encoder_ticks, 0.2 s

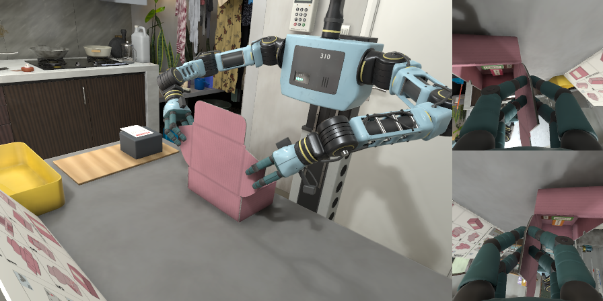R joints 64 49 -69 83 108 -53 -154, 590 -136 975, 26 69 -67, -96 20 -18, 0, tips 18 -7 130, 19 7 130, -19 7 131, -19 -6 131. L joints 74 53 -83 83 119 -48 -160, 588 158 975, 27 -69 -67, 96 20 18, 0, tips 19 7 130, 19 -7 130, -19 -7 130, -19 7 130. Torso joints 729. Base. Camera 1120 561 1334, -66 -63 -40, -72 69 8
2779,2602,1260,2995,3273,1446,301,0,18,-7,130,19,7,130,-19,7,131,-19,-6,131,2886,2652,1099,2996,3405,1502,231,0,19,7,130,19,-7,130,-19,-7,130,-19,7,130,729,0,0,2048

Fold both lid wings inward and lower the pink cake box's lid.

2778,2607,1258,3003,3269,1452,311,0,18,8,122,19,-17,116,-19,-16,116,-19,19,116,2887,2656,1097,3002,3401,1506,240,0,19,-7,123,19,15,117,-19,16,117,-19,-16,117,729,0,0,2048
